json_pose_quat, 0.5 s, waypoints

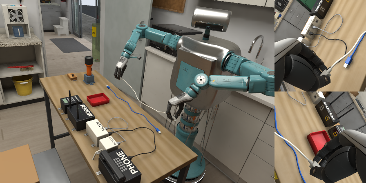R 480 -309 973, 4 -9 -99, 90 44 0, 8, tips 16 36 124, 21 59 125, 4 59 125. L 474 221 973, 5 9 -99, -90 43 0, 8, tips 15 -36 124, 20 -59 125, 4 -58 125. Base. Camera 1137 754 1520, -54 -70 -46, -82 57 10
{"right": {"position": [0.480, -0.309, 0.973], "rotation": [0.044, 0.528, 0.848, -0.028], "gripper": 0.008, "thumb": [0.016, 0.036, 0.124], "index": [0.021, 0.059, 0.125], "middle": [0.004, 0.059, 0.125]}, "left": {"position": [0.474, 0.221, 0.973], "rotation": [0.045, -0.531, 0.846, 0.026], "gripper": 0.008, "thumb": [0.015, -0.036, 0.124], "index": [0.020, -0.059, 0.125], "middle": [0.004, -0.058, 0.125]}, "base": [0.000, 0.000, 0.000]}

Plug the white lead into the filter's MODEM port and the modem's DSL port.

{"right": {"position": [0.481, -0.310, 0.972], "rotation": [0.043, 0.528, 0.847, -0.029], "gripper": 0.000, "thumb": [0.017, 0.055, 0.117], "index": [0.021, 0.047, 0.121], "middle": [0.004, 0.052, 0.122]}, "left": {"position": [0.476, 0.220, 0.972], "rotation": [0.045, -0.531, 0.846, 0.027], "gripper": 0.000, "thumb": [0.016, -0.055, 0.117], "index": [0.021, -0.047, 0.121], "middle": [0.004, -0.050, 0.121]}, "base": [0.092, -0.018, 0.000]}
